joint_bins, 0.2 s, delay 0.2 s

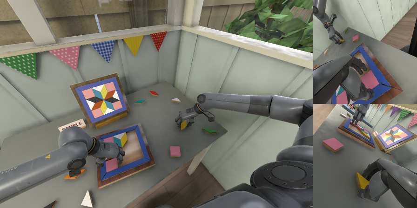R joints 39 84 -63 103 119 -41 -62, 497 -320 21, 0 0 -100, 37 93 0, 33, tips 17 22 124, 26 72 125, 6 71 124, -13 40 64. L joints 39 70 -63 136 70 -58 -15, 385 112 62, -1 21 -98, -6 98 21, 56, tips 17 -11 124, 27 -84 125, 6 -84 125, -13 -41 61. Torso joints 706. Base. Camera 129 -24 625, 69 -22 -69, -30 -95 0

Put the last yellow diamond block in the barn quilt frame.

129 133 130 133 129 127 131 46 128 128 128 128 128 128 128 128 128 128 129 127 129 129 138 113 138 136 132 176 128 128 128 128 128 128 128 128 128 128 128 129 128 128 128 128
